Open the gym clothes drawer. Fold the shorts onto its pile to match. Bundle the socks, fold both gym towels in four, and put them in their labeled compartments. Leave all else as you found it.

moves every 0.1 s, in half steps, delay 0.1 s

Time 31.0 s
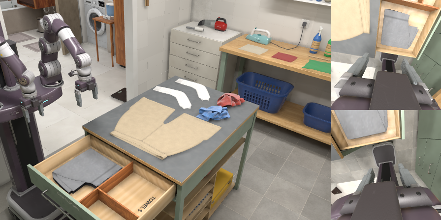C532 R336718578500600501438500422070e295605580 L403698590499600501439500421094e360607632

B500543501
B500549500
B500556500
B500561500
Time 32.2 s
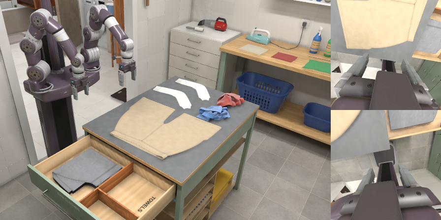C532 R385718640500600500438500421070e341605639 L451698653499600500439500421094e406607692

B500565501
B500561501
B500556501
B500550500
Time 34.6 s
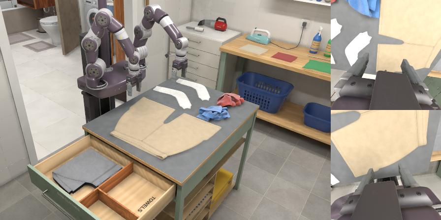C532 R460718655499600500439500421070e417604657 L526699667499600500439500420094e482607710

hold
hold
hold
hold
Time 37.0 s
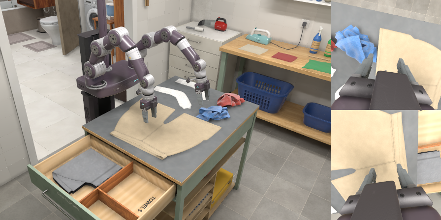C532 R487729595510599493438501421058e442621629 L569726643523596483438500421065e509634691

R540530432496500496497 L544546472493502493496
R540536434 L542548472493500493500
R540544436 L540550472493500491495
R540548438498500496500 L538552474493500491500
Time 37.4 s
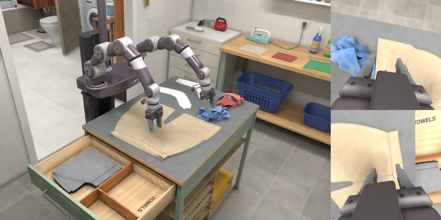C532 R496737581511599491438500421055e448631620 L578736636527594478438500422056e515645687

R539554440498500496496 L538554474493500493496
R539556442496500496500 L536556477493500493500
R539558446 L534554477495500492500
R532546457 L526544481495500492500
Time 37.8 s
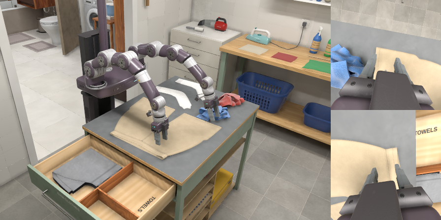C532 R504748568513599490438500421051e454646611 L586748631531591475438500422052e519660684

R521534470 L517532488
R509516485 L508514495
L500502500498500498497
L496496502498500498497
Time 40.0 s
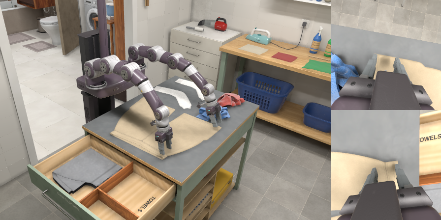C532 R509758563514599490438500421051e458661607 L590757628534590473438500422049e521675683

R502522500 L500522500
R500518500 L498518502
R498514502 L498514502
R498508502 L498508502
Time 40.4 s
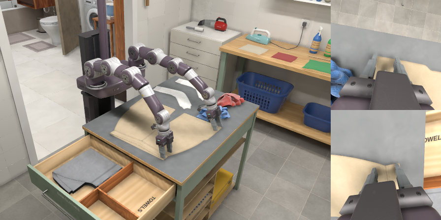C532 R510763562514599490438500421051e459666606 L591762628534590473438500422049e521682683

R498506502500500500497 L498504502
R498506500500500500500
hold
R498506502
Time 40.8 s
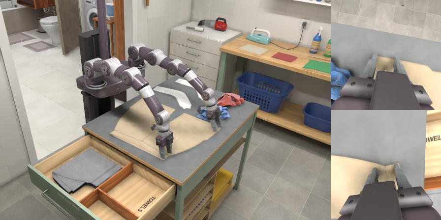C532 R510764562514598489438500421048e459667606 L591764628534590472438500422049e521685683

hold
hold
R498506502500500500503
hold
R498506502502500500497
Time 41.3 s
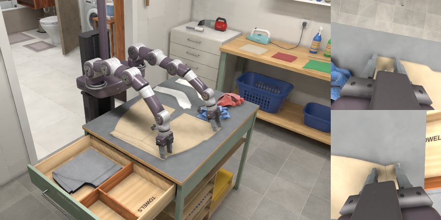C532 R510764562513598489438499422050e459667606 L591764628534590472438500422049e521685683

hold
hold
R498506502500500498496 L498500502500500500495
hold
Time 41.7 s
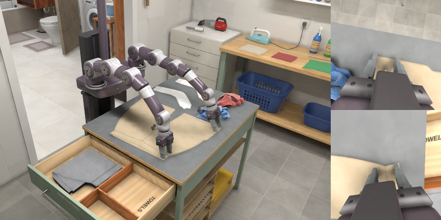C532 R510764562513599489438500422044e459667606 L591764628534590472438500422049e521685683

hold
hold
R496506502502500500493 L496500502500500500493
hold
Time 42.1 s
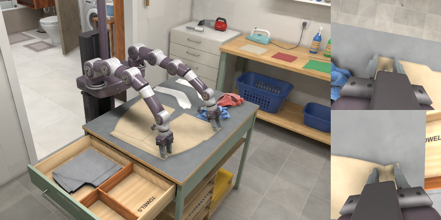C532 R510764562514598489438500422037e459667606 L591764628534590472438500422037e521685683

hold
hold
R498506502500500500494 L498500502502500500494
hold
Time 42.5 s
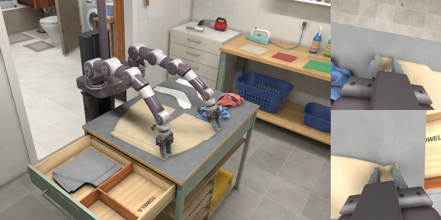C532 R510764562514598489438500422031e459667606 L591764628534590472438500422031e521684683

hold
hold
R498506502502500500494 L498500500500500500494
hold
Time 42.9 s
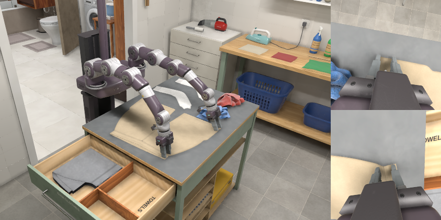C532 R510764562513598489438499422026e459667606 L591764628534590473438500422026e521685683

hold
L498500502
R498506504500500498493 L498500502500500500494
hold
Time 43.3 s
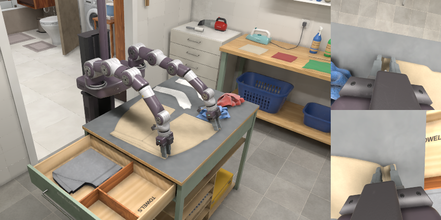C532 R510764562513599489438500422019e459667606 L591764628534590473438500422020e521685683

R496506502
R496506502
R496506502502500500494 L498500502500500500494
hold
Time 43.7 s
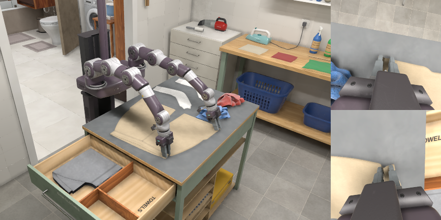C532 R510764562514598489438500422014e459667606 L591764628534590473438500422014e521685683

hold
hold
R496506502500500502493 L498502502500498500493
R496506502500500502493 L498502502500498500493
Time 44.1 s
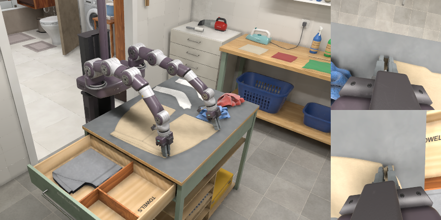C532 R510764562514598489438500422006e459667606 L591764628534590473438500422006e521685683

L498500502500500500500
hold
hold
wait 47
R498500504500500498500 L496494500500500498500
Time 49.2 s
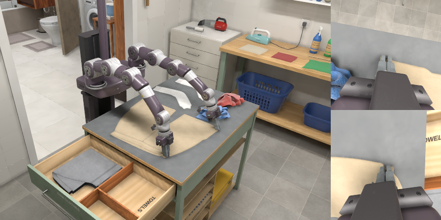C532 R510764562514598489438500422006e459667606 L591764628534590473438500422006e521685683

R499494508498500498500 L492486499
R501484510498500498500 L486474499498500498500
R501474514498500496500 L482464502
R499468514497500494500 L478460504498500496500
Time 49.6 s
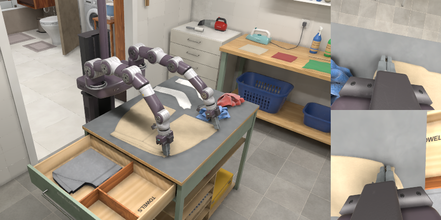C532 R511762563515598488438500422005e459665607 L590761627535589472438500422006e521679682

R497468514496500496500 L476460504498500496500
R495468511496500496500 L474460506498500496500
R495468509495500494500 L475458508498500496500
R491468509495500494500 L473454513496500496500
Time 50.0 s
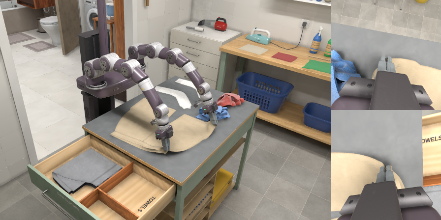C532 R510756565518597485438500422005e458657609 L585753628538588471438500421006e518665682

R489466511495500492500 L469450515496500496500
R487466511495500492500 L466450519495500494500
R487466511495500492500 L462450524495500494500
R485466511493500493500 L462450526495500494500
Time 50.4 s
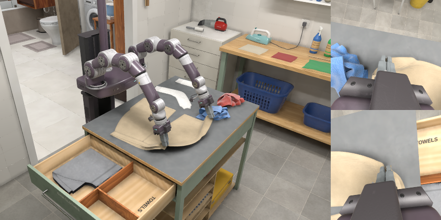C532 R508749567523595482438500422005e455648612 L579743631541585468438500421006e514651685

R485468513493500493500 L462450526495500494500
R485470513495500492500 L460452524495500494500
R485472511495500494500 L460456524498500496500
R483474512493500495500 L460458526498500496500
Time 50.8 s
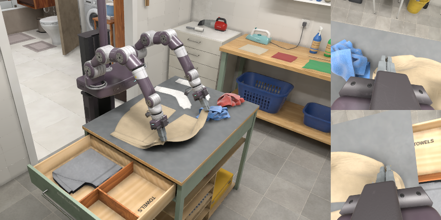C532 R506743570529593478438500422005e452640615 L571732636545582464438500421006e508638689

R483478514495500494500 L460460526495500494500
R483476514495500492500 L456462528495500494500
R481478514495500492500 L456464528495500494500
R479478514493500495500 L457464530497500494500
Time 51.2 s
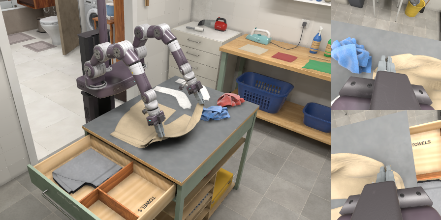C532 R502738572533591474438500421005e448635617 L563724642548579462438500422006e498632697

R479480514495500494500 L457466530497500494500
R481480514495500494500 L457468532495500494500
R479484514495500494500 L459468530496500496500
R481488512495500494500 L464474525498500496500
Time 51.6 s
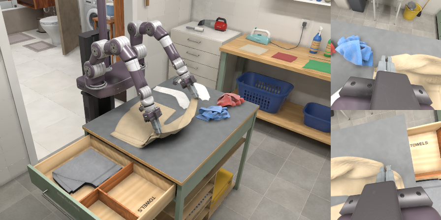C532 R499734575537588471438500422005e444630620 L554717648551575459438500422006e485631707

R487492507 L476482518
R492496505 L487492509
R496498500500500500500 L496498502500500500500
hold
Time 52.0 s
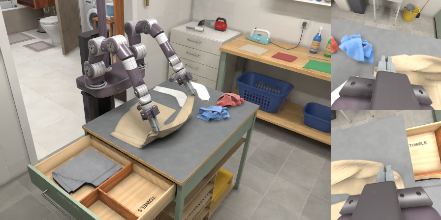C532 R496733576539587469438500422005e440630624 L550714651552574458438500422006e479629713

hold
hold
hold
hold
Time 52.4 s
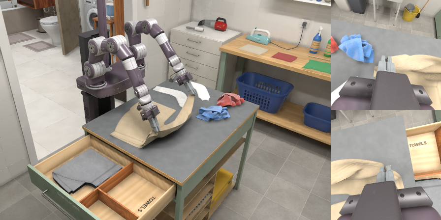C532 R496733576539587469438500422005e440630624 L550714651552574458438500422006e479630713

hold
hold
R496498502
hold
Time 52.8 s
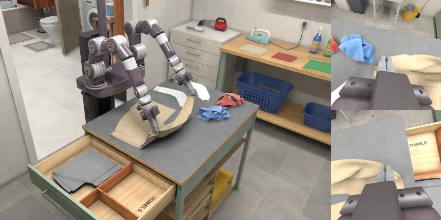C532 R496733576539587469438500422005e440630624 L550715651552574458438500422006e479630713

hold
hold
hold
hold
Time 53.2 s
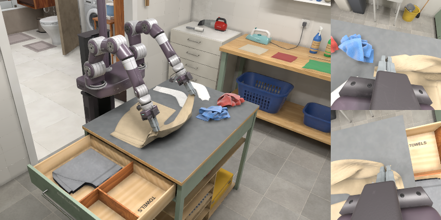C532 R496733576539587469438500422005e440630624 L550715651552574458438500422006e479630713

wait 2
B499500500
B491500500
B478500500
B463501500
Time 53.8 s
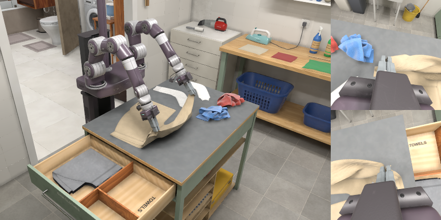C532 R496733576539587469438500422005e439630625 L550715651552575459438500422006e478629713

B451501500
B443501500
B438501501
B439501501
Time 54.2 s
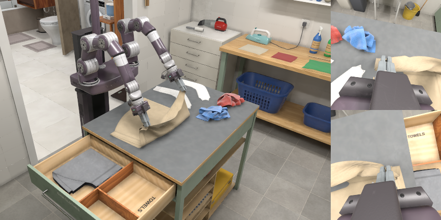C532 R480733589539587469438500422005e423629637 L534714664552574458438500422006e462629726

B444500500
B453500500
B464501500
B478501500
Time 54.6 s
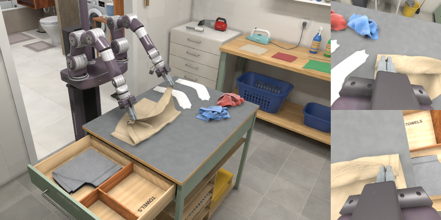C532 R462733603539587469438500421005e406630651 L515714678553574458438500422006e445630740

R504500498500500500500
hold
R506504495
hold
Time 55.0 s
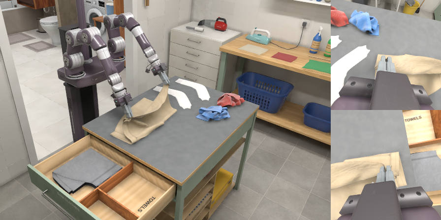C532 R458733607539587469438500421005e401630654 L511714682553574458438500422006e441630743

hold
L493494507
hold
hold
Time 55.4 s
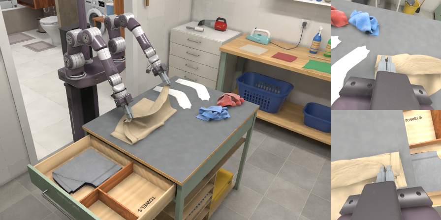C532 R458733607539587469438500421005e401630654 L511714682552574458438500422006e440629743

hold
hold
hold
hold
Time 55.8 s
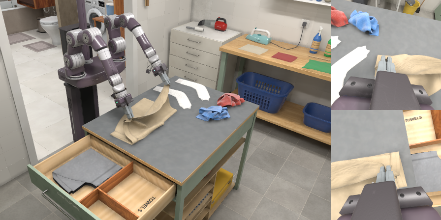C532 R458733606539587469438500421005e401630654 L512715681552574459438500422006e440629743

hold
hold
hold
hold
